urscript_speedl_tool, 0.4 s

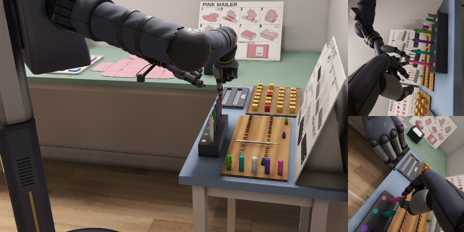R 127 479 1308, 0 100 3, 14 -3 99, 0, tips 15 35 124, 16 56 125, 6 43 72, -10 40 63, -21 39 57. L 67 486 1392, 77 64 -1, -30 37 88, 9, tips 15 -30 124, 15 -63 125, 6 -44 74, -10 -40 66, -21 -39 60. Base. Camera 615, -2 39 92, 100 5 0

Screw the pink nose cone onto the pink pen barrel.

speedl(in_tool([-0.001, 0.002, -0.032, 0.00, 0.00, 0.00]), a=5) # right
rq_move(255) # right
set_thumb([0.000, 0.000, 0.000]) # right
set_index([0.000, 0.000, 0.000]) # right
set_middle([0.000, 0.001, -0.009]) # right
set_ring([0.001, -0.001, -0.011]) # right
set_little([0.000, 0.000, -0.009]) # right
speedl(in_tool([0.000, 0.000, 0.000, 0.00, 0.00, 0.00]), a=5) # left
rq_move(231) # left
set_thumb([0.000, 0.000, 0.000]) # left
set_index([0.000, 0.000, 0.000]) # left
set_middle([0.000, 0.000, 0.000]) # left
set_ring([0.000, 0.000, 0.000]) # left
set_little([0.000, 0.000, 0.000]) # left
set_base([0.000, 0.000, 0.000])
